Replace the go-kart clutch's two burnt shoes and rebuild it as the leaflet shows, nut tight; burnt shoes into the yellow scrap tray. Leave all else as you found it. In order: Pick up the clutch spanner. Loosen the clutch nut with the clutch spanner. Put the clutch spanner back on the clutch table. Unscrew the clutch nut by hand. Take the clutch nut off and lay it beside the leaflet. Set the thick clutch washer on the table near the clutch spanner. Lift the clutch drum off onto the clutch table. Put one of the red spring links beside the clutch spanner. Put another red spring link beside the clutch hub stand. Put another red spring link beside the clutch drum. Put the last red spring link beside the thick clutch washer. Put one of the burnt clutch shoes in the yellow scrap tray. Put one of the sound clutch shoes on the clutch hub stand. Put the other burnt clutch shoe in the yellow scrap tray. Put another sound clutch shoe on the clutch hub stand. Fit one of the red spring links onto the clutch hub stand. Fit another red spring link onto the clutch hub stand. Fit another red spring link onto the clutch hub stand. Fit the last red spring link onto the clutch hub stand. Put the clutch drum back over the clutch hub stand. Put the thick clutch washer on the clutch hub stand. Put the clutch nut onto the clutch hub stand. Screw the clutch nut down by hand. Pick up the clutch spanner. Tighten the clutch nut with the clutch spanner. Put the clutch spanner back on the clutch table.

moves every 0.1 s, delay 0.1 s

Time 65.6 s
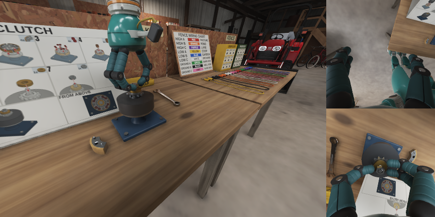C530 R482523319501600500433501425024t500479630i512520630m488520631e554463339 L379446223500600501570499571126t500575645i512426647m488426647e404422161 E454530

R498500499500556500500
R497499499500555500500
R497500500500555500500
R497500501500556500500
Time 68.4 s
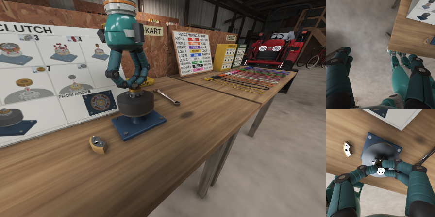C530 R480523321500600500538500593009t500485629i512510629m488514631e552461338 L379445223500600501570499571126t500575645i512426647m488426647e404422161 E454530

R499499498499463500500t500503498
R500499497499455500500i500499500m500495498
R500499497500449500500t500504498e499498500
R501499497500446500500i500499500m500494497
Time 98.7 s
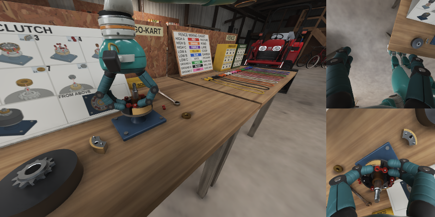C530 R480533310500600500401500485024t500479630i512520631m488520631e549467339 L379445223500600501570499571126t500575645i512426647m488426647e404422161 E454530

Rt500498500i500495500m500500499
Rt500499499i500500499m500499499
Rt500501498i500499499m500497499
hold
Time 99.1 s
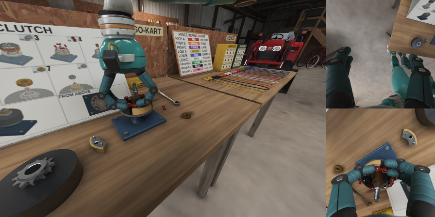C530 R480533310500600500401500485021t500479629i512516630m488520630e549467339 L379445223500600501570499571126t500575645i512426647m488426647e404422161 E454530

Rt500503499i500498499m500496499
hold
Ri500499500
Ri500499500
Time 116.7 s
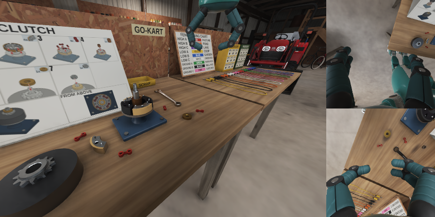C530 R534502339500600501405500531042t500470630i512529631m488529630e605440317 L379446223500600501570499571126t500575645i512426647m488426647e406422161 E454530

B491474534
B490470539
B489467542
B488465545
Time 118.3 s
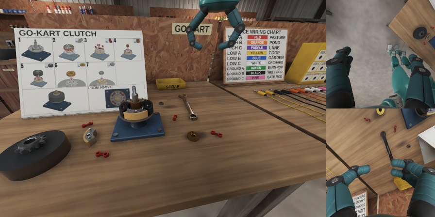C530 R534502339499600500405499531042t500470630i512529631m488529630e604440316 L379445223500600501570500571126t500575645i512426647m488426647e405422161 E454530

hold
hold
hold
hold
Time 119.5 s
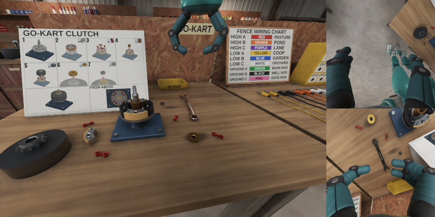C530 R517505332500600500405500531042t500470630i512529631m488529630e590450329 L379445223500600501570500571126t500575645i512426647m488426647e404422161 E454530

R456505479
R456506479e451516518
R458507479e452513513
R460510479e454513509
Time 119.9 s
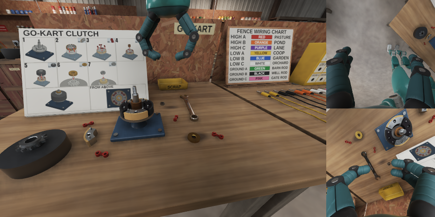C530 R498508323500600500405500531042t500470630i512529631m488529630e568458337 L379445223500600501570500571126t500575645i512426647m488426647e404422161 E454530

R464512481500500500500
R474514484
R484514490
R492508496
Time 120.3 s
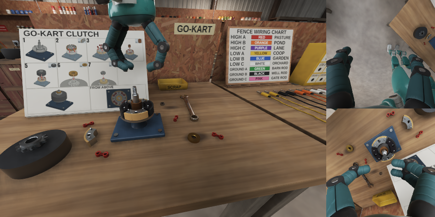C530 R484514315501600500405501531042t500470630i512529631m488529630e554463339 L379446223500600501570499571126t500575645i512426647m488426647e404422161 E454530

hold
hold
hold
R502499500500509500500
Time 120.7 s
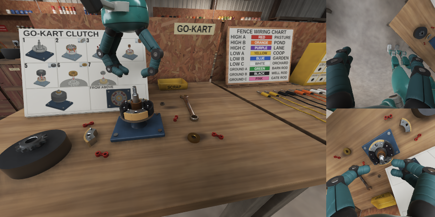C530 R483515315500600500405500531042t500470630i512529631m488529630e554464339 L379446223500600501570499571126t500575645i512426647m488426647e404422161 E454530

R503498501500519500500
R506502502500529500500
R509509502500537500500
R512514501500541500500
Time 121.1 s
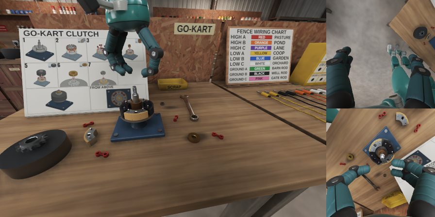C530 R485515315500600500421500561042t500470630i512529631m488529630e556464338 L379446223500600501570499571126t500575645i512426647m488426647e404422161 E454530

R513517501500543501500
R512519501500542501500
R510521501500540500500e511504499
R507520501500532500500e505504499
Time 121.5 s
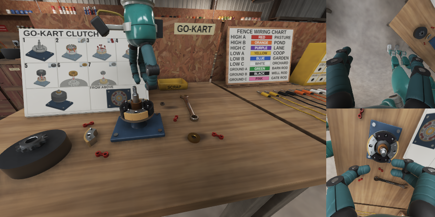C530 R490523316500600500472500596042t500470630i512529631m488529630e562466338 L379446223500600501570499571126t500575645i512426647m488426647e404422161 E454530

R504517501500522500500
R502511500500511500500
hold
hold
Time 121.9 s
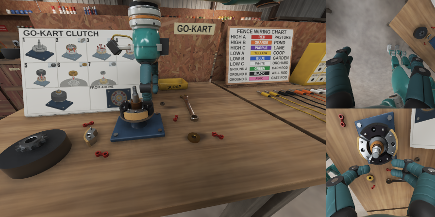C530 R492529316500600500500500600042t500470630i512529631m488529630e564467338 L379445223500600501570499571126t500575645i512426647m488426647e404422161 E454530

R500500500500500500500
hold
R499504499500501500500
R499508498
R500510499500501499500
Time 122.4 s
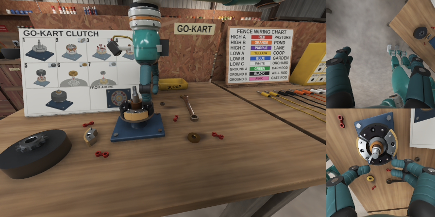C530 R491530316500600500501500600042t500470630i512529631m488529630e563468338 L379445223500600501570499571126t500575645i512426647m488426647e404422161 E454530

R500508500
R500505500
hold
hold
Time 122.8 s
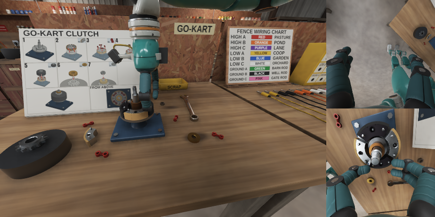C530 R492533316501600500502500600042t500470630i512529631m488529630e563470338 L379445223500600501570499571126t500575645i512426647m488426647e404422161 E454530

hold
Rt500511500i500492500m500492500
Rt500514500i500488500m500488500
Rt500512500i500488500m500488500
Rt500498499i500498499m500501500
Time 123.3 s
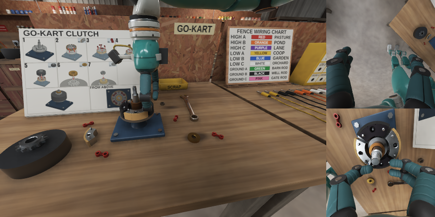C530 R491533315500600500502500600029t500477631i512525632m488520631e563470338 L379445223500600501570499571126t500575645i512426647m488426647e404422161 E454530

Rt500501496i500495497m500502499
Rt500505494i500493495m500499497
Rt500507495i500493497m500496497
Rt500510495i500491497m500494498
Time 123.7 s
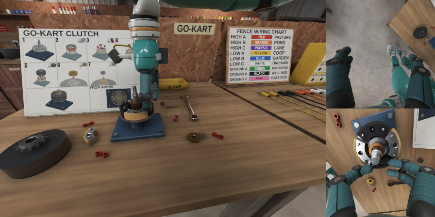C530 R492533315500600500502500600029t500476629i512524630m488519629e563470338 L379446223500600501570499571126t500575645i512426647m488426647e404422161 E454530

Rt500509496
Ri500489497
Rt500509496
R500500500m500499500
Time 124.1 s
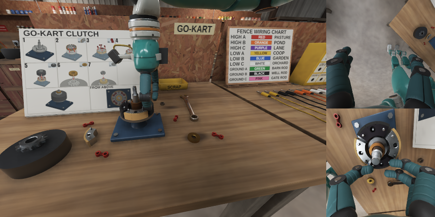C530 R492533315500600500502500600026t500477629i512525631m488514627e563470338 L379445223500600501570499571126t500575645i512426647m488426647e404422161 E454530

R501498500
R501495500
R500491500t500510496i500487496m500499501
R500487501
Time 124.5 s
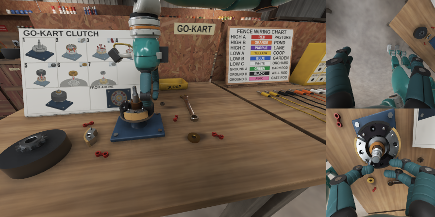C530 R492532315501600500502500600024t500478629i512526632m488514627e563469338 L379445223500600501570499571126t500575645i512426647m488426647e404422161 E454530

R501487502i500485494m500499500
R504488509
R508488521
R512489533500497500500
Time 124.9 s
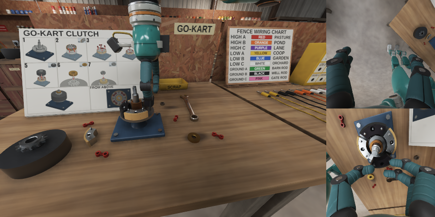C530 R493526318500600500502500600023t500479630i512526633m488513628e566465338 L379445223500600501570499571126t500575645i512426647m488426647e404422161 E454530

R516491543500492499500
R517493548500487498500
R516494550500483498500
R514495551501479498500
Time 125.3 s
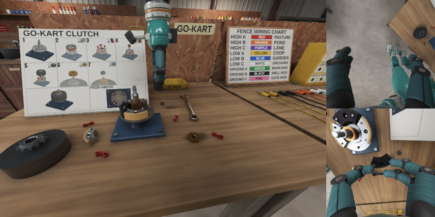C530 R500523338502600500487500599023t500479630i512526633m488513628e574462336 L379445223500600501570499571126t500575645i512426647m488426647e404422161 E454530

R513497551501477497500
R512499550501476497500
R511500551502473497500e495499501
R510502552503471497500e492500502
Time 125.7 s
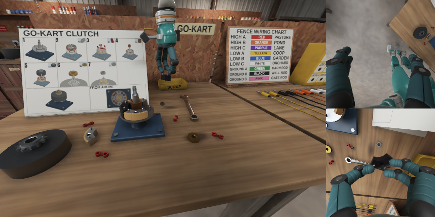C530 R505522360505600502454501589023t500479630i512526633m488513628e573462336 L379445223500600501570499571126t500575645i512426647m488426647e404422161 E454530

R509504552503470497500t500508496i500484492m500499500e489504503
R508508550503469497500e487507503
R507510551503467498500e485507503
R506514550503465498500
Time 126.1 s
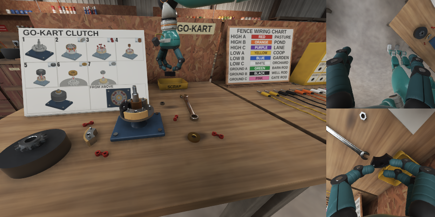C530 R509524383507599508420501559023t500478630i512526632m488512628e568464338 L379445223500600501570500571126t500575645i512426647m488426647e404422161 E454530

R506518547504464498500
R505518539504468499500
R504518527504475500500
R502513515503485500500
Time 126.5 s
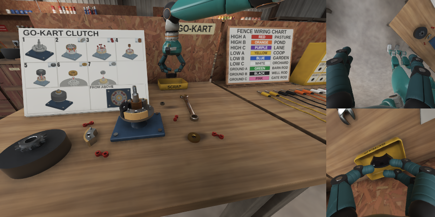C530 R512532402503599515401500515023t500478630i512526632m488512628e562469338 L379445223500600501570500571126t500575645i512426647m488426647e404422161 E454530

hold
hold
R499500500501500500500
hold
